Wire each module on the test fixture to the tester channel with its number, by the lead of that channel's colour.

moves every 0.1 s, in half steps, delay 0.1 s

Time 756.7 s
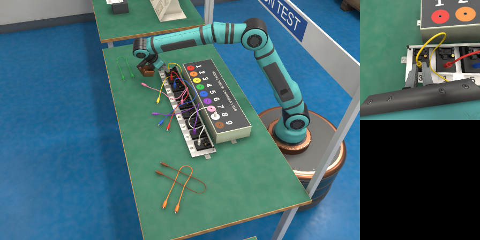C547 R481781609553580529548500412011

hold
R501514498
R501514498
R503514499
R506514501
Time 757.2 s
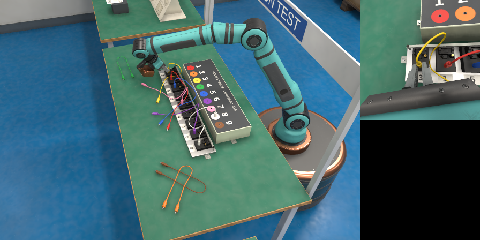C547 R480781609553580529548500412011

hold
R503514499
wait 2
R503504499
R503494499
hold
R503492499
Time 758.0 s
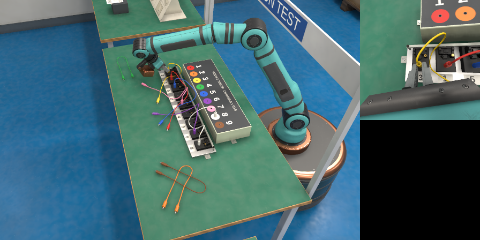C547 R480781609552580528548500412011

hold
hold
R503492499502500501512
hold
hold
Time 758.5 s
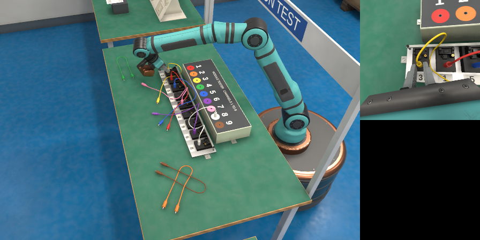C547 R481781609551581528547500412023

hold
hold
hold
R494484494
R484468488
R463438476499500502500
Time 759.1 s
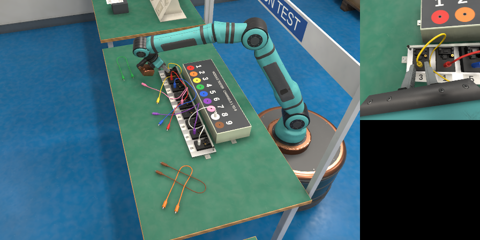C547 R480780609552581528547500412023

R447412468500498504500
R434404466494494510500
R431412468486486515500
R435442480474474520500
R441472493463464520500
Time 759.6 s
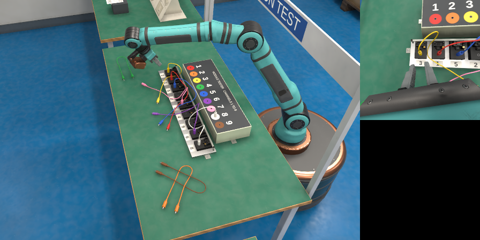C547 R468764603546585526551499414023

R445498502454456519500
R445512507449452516500
R444518509448448513500
R444520511448448513500
R444520511448446513500
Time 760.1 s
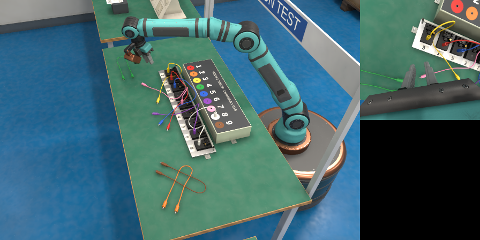C547 R457765604530595508576482438023

R444520511450446514500
R444522511450446514500
R444522511451446515500
R443522513452446518500
R444520511453446521500
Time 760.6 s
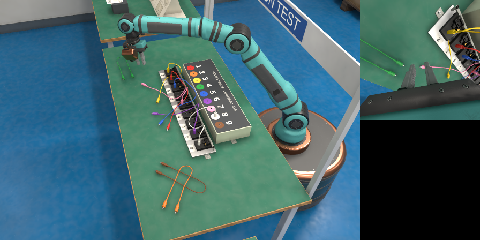C547 R445769607522596484594475478023

R444520511452446525500
R447520511452448525500
R452518511458454524500
R460516509465462524500
R472510504475472518500
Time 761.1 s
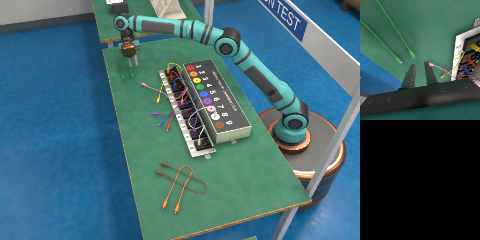C547 R434774609517591461598490519023

R483504501484482511500
R490500501491490507500
R496500500495494504500
hold
hold
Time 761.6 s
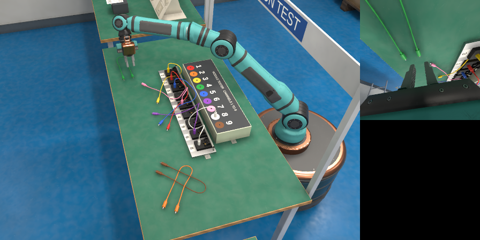C547 R430775610515588454595500531023

hold
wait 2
R501502498494500499500
R502508497486500496500
R504526493474500494500
R506540490464498490500
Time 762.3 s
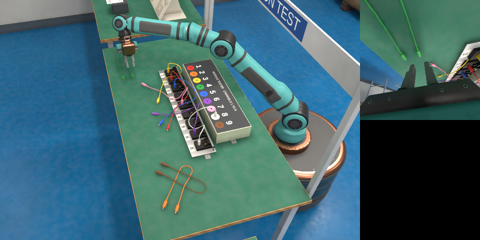C547 R430777610516585450595500531023

R507554488460498488500
R506562490465498489500
R504556493476498490500
R503540495
R502522497495498497500
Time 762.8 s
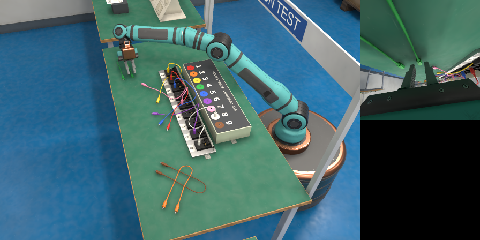C547 R431788608522571433595501532023

R504508498498498499476
hold
R504498498500500500500
hold
hold
hold
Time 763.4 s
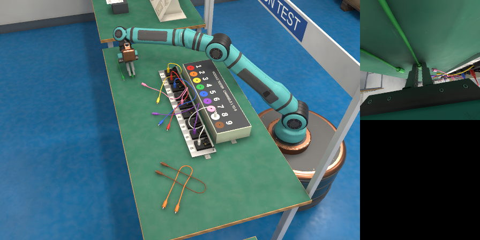C547 R431790608523569432595500533010

R502482497
R504464493502502501500
R509434480505504499500
R521410461511510497500
R533402433518516492500
R545404408525522489500
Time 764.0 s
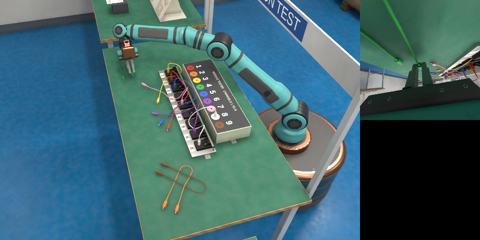C547 R432782605523571433595499531010

R555416388531526483500
R560428375534530478500
R563442370537532473500
R565450367538534471500
R566458365540534468500
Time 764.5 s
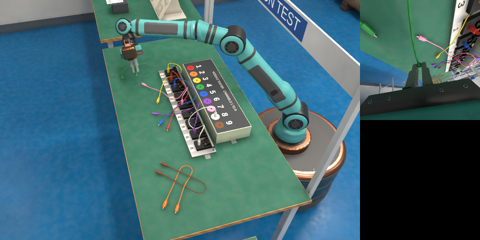C547 R442766584521581445598482511010

R567462363541536466500
R570466362541538466500
R571470361541538466500
R573472362544540468500
R574476363547540467500
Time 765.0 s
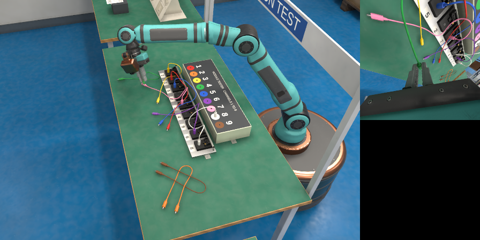C547 R455759557529588463590461479010

R576478371548542470500
R579484382550542471500
R581490402551544477500
R586494421553544480500
R589502444553546485500
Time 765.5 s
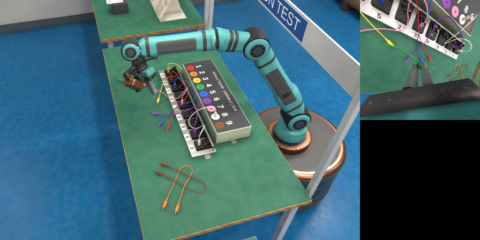C547 R470756532540590483569458442010

R591510463554546488500
R590520481554544490500
R587530494553542492500
R577536504549536492500
R565536508541530494500
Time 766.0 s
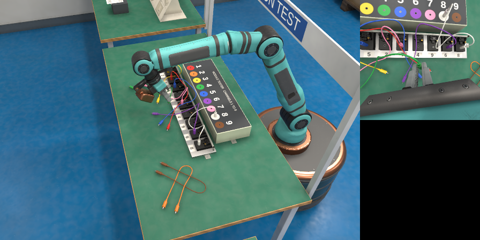C547 R487759524546589503543481412010

R545528510529520494500
R528518507518512497500
R518510506511508497500
R511504504507504500500
hold
